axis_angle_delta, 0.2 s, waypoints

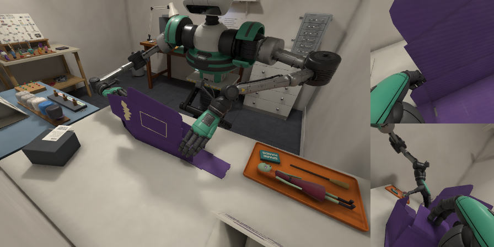R 517 -153 859, -3 73 -68, -2 68 73, 52, tips 15 13 124, 24 80 125, 6 80 125, -9 40 66, -21 39 60. L 514 204 845, 3 -36 -93, -99 -11 2, 96, tips 15 22 117, 21 -116 118, 4 -117 119, -12 -118 115, -28 -115 94. Base. Camera 917 463 1272, -66 -47 -59, -59 80 3

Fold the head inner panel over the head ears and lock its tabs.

right position: 0.0 1.3 0.1; rotation: -0.86 0.49 -0.14 0.1; gripper: 5.1; thumb: 0.0 0.1 0.0; index: 0.1 0.0 0.0; middle: 0.0 -0.1 0.0; ring: 0.0 0.0 0.0; little: 0.0 0.0 0.1
left position: 0.0 0.0 0.0; rotation: 0.21 0.94 -0.27 0.4; gripper: 9.5; thumb: 0.0 0.1 0.0; index: 0.0 0.0 0.0; middle: 0.0 -0.1 0.0; ring: 0.0 0.0 0.0; little: 0.0 0.0 0.0
base: 0.0 0.0 0.0
